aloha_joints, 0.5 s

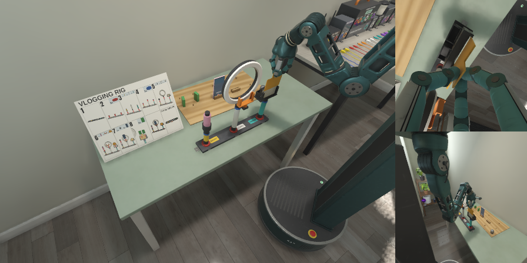R joints -1 6 129 -20 -98 -159, 426 -34 308, 1 -1 -100, -87 50 -1, 0, tips 0 -10 152, 6 3 152, -6 3 152. Torso joints 838. Base. Camera 346 842 846, 31 -57 -76, -88 -48 0
[-0.013, 0.111, 2.245, -0.346, -1.711, -2.770, 0.00, 0.000, -0.010, 0.152, 0.006, 0.003, 0.152, -0.006, 0.003, 0.152, 0.838, 0.000, 0.000, 0.000]

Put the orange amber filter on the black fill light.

[-0.012, 0.094, 2.211, -0.348, -1.669, -2.752, 0.09, 0.000, 0.014, 0.136, -0.009, -0.015, 0.138, 0.010, -0.015, 0.138, 0.838, 0.000, 0.000, 0.000]
